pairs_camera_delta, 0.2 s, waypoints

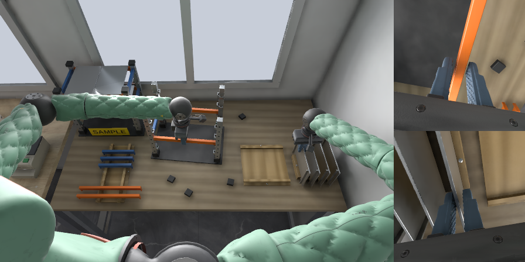R 466 80 1147, 9 59 80, -100 5 8, 12. L -56 38 1150, 3 59 80, -11 80 -59, 21. Base. Camera 1107, -3 -59 -81

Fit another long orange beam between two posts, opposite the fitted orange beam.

R: position x=+1 y=+0 z=+0 rotation rx=-0.1 ry=-0.2 rz=+0.2 grip=-12 | L: position x=+0 y=+0 z=-1 rotation rx=+0.0 ry=-0.1 rz=-0.1 grip=-1 | base forward=+0 left=+0 turn_left=+0.0
